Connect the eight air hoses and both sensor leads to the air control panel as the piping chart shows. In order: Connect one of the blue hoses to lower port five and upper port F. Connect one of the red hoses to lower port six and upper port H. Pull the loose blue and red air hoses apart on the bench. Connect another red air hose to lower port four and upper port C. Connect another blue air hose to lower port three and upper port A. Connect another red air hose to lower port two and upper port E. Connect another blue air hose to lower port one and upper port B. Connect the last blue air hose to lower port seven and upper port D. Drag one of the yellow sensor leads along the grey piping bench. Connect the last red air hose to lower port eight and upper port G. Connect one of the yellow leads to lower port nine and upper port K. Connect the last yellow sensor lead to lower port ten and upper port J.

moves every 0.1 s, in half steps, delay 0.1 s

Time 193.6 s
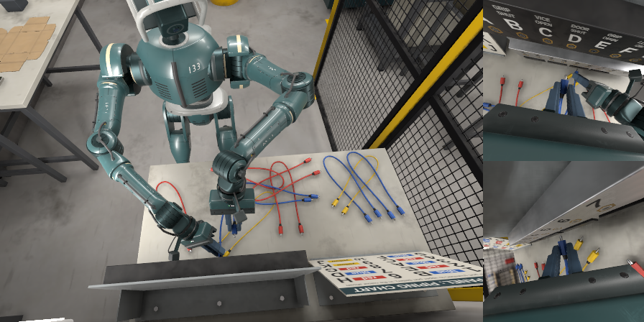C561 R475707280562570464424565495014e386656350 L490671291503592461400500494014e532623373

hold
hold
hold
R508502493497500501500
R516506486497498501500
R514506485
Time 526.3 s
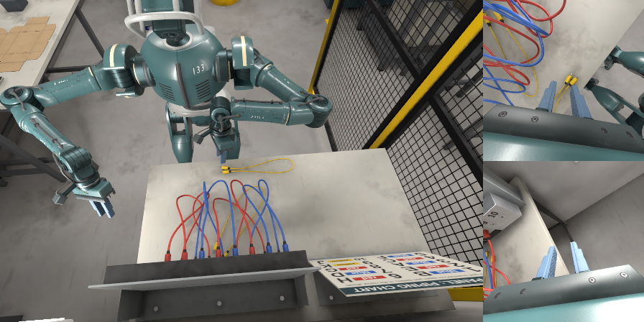C561 R378694309504589455403514521028e319639383 L475694359495598482462515591028e551650378

R467502518505506514500 L503580518499528492500
R481500511503504510500 L503550512498518496500
R490500505504502506500 L502526506
R494500504 L502512502500504498500
L500504500
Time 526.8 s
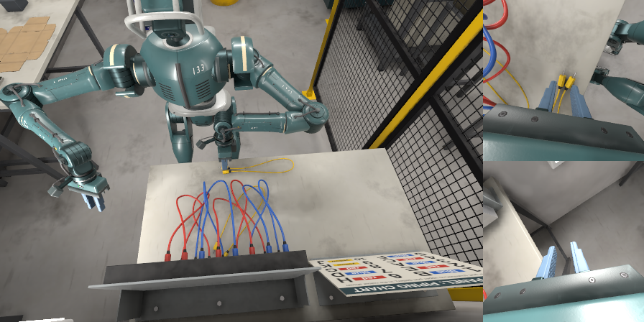C561 R370694314490591459404501526028e317639385 L476713364497598482485517597028e552660380

L500502500500500500500
L500500500
R500498500500500502500 L500500500
R500500500
hold
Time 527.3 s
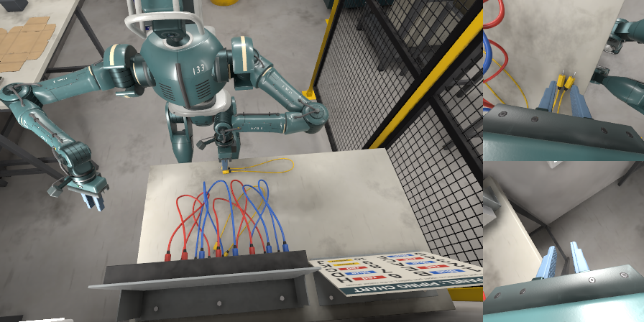C561 R369694314489591459404500526028e317639385 L476714364497598482486517597028e551660380

hold
hold
L484510497
L470520492
L469530490
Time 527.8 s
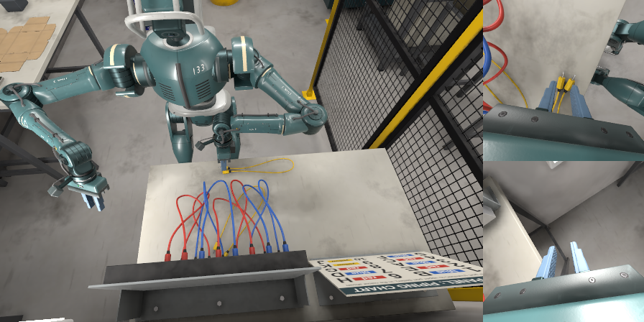C561 R369694314489591459404500526028e317639385 L474715363497598482485517597028e550661379

L477532490
L486534493
L495530492
L498518496
hold
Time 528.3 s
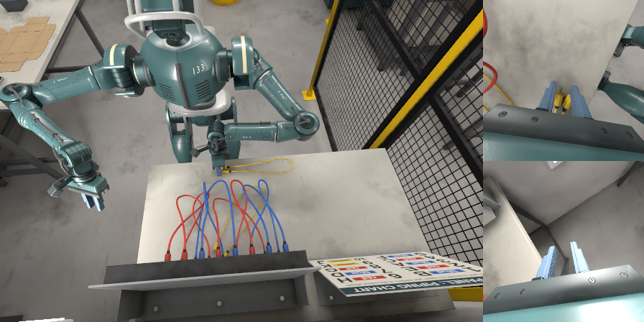C561 R369694314489591459404500526028e317639385 L469722361497598482486517597028e545666375

L502508500500500498472
hold
hold
hold
hold
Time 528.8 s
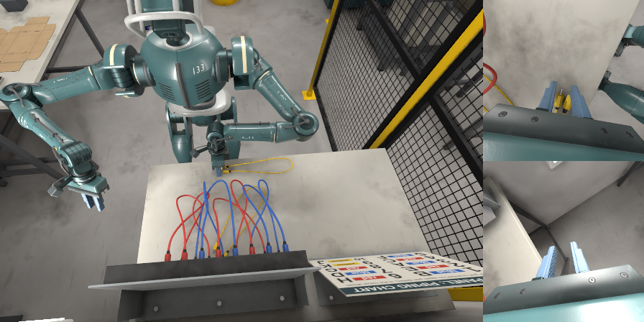C561 R369694314489591459404500526028e317639385 L469723361498598482486517597028e545666375

hold
hold
hold
hold
hold
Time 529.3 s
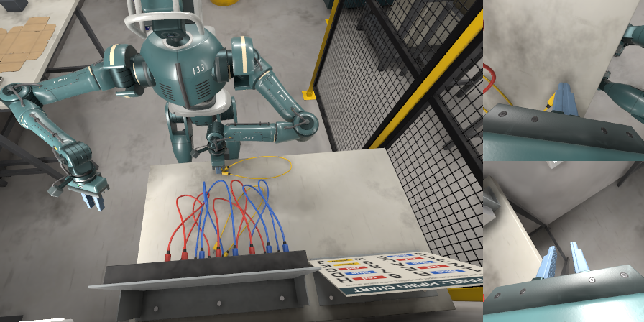C561 R369694314489591459404500526028e317639385 L469723361498598482486517597000e545666375

hold
hold
L502500500
hold
hold
L500500498500500500524
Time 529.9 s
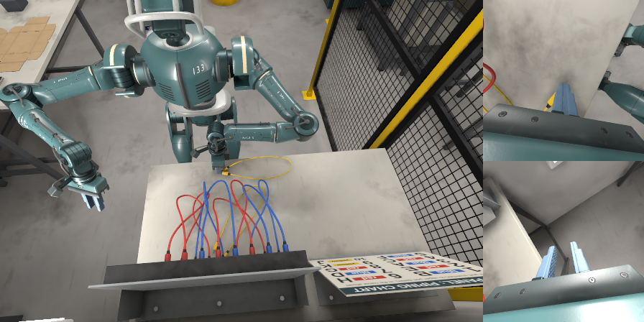C561 R369694314489591459404500526028e317639385 L470723361498598482486517597000e545666375

hold
hold
hold
hold
hold
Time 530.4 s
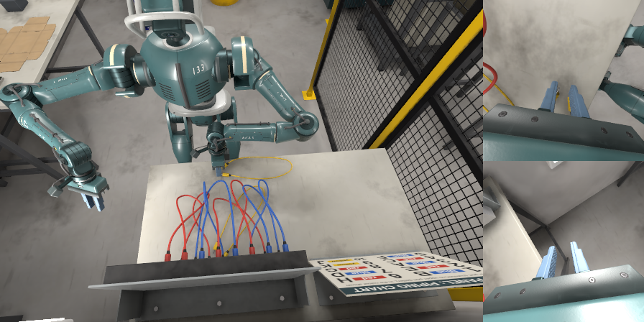C561 R369694314489591459404500526028e317639385 L470723361498598482486518597024e545666375

L502500502500500500504
L504486506
L507470509
L520462507
L534464506
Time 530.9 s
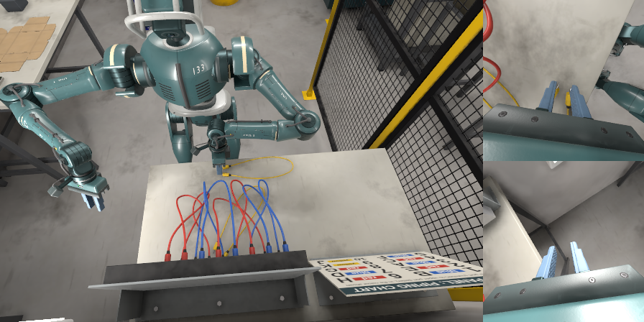C561 R369694314489591459404500526028e317639385 L471719362498598482486518597028e545664375

L534476504
L526486504
L516492501
L508496501
L504500500
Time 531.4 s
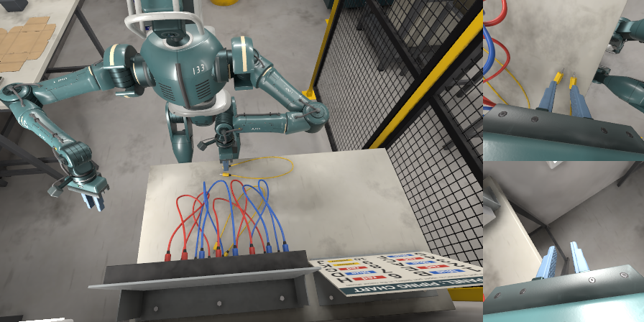C561 R369694314489591459404500526028e317639385 L477714363497598482485517597028e552660380

hold
L500500500
hold
L500502498500502500500
L501508490498516500500
L501518480498530500500
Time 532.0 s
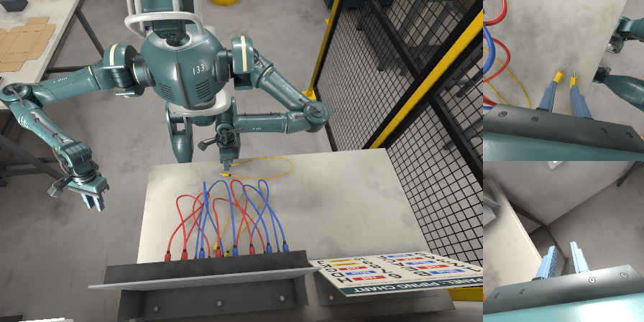C561 R369694314489591459404500526028e317639385 L478714363497598482487517598028e553660381

L502526476500536500500
L500532478500532500500
L497534484500520500500
L497534490
L498520496
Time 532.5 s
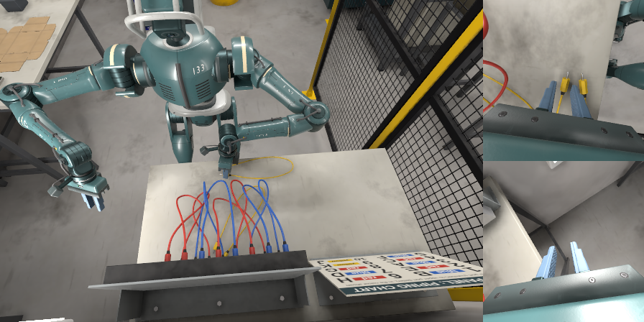C561 R369694314489591459404500526028e317639385 L478722358493598484512517598028e554662383

L500508500
hold
hold
L500500500500500500472
hold
hold
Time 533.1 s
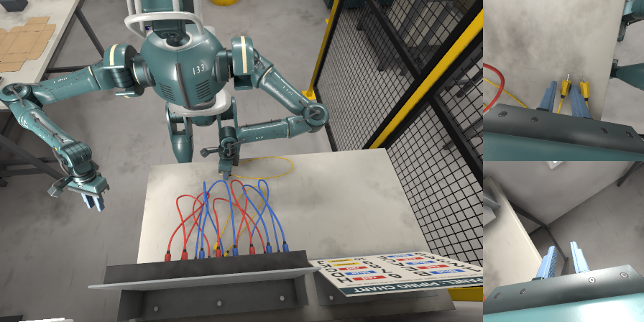C561 R369694314489591459404500526028e317639385 L477724358493598484511517598022e553664383

hold
hold
hold
R512496505504494498500 L500476500
R523492510506486496500 L494450506500498500500
R529490512508482497500 L468432524502490500500
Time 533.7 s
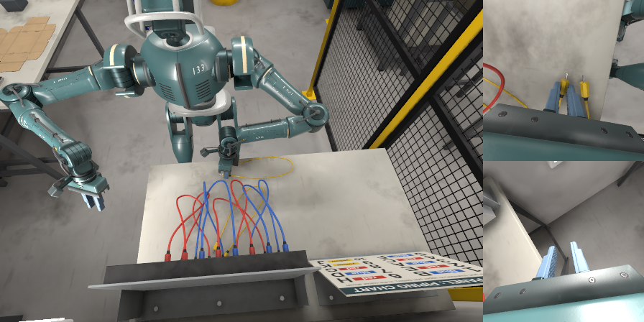C561 R370694314489591460403500525028e318639385 L477722358493598484511517598014e554663383

R529492514508482499500 L439430544504482500500
R521494510506486498500 L418432558508478501500e413472424
R516496507504490498500 L407438564510474501500e389476420
R510498505504494500500 L398446557510470501500e371482425
R508500503502496500500 L389458542510466503500e364484436
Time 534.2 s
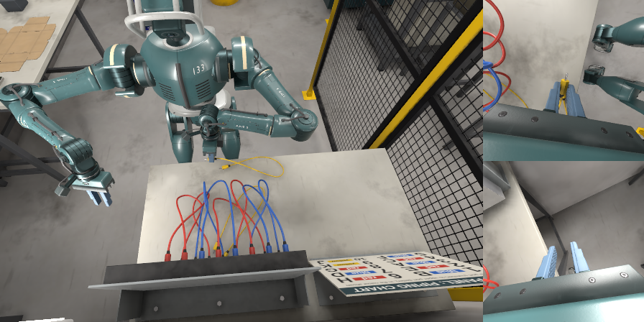C561 R376691317496593464401501512028e319637383 L461704368495599486496514599014e537657368

R504500502502498500500 L385480508510464505500
L386506472510464505500
R502498500500498500500 L396530439510466505500
L409548419508468505500
L420556408506470506500
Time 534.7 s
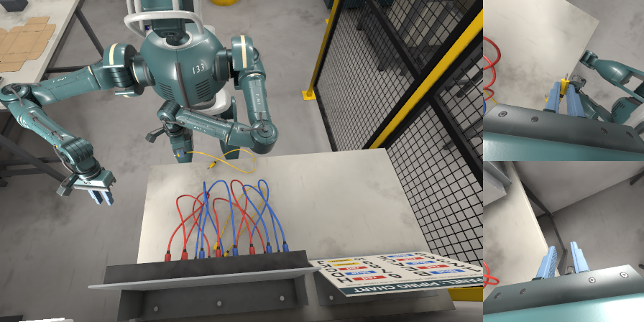C561 R377691318497594466400500509028e319637383 L432701367497600492465506594014e506656357

L424558406504472506500
L436562415504476506500
L449562432502482504500
L471554458500490504500
L489544481498496502500
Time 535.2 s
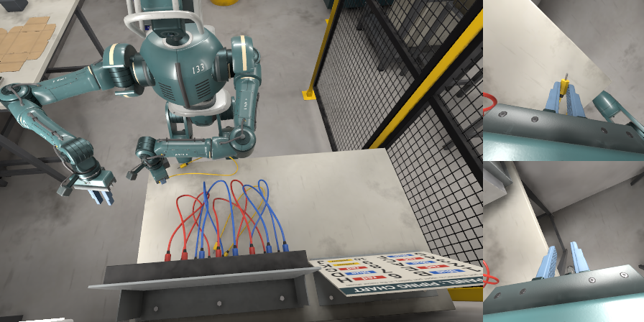C561 R377691318497594466400500509028e319637383 L415717346495600497445500583014e491664358

L500528494
L502516498
hold
L502504498
hold
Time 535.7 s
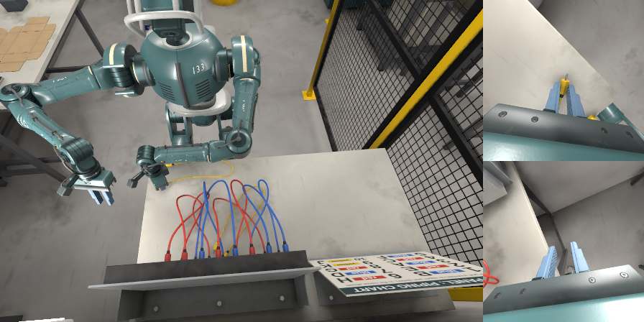C561 R377691318497594466400500509028e319637383 L413723344494600495443500582014e489667359

hold
L500500500500500500514
hold
hold
hold
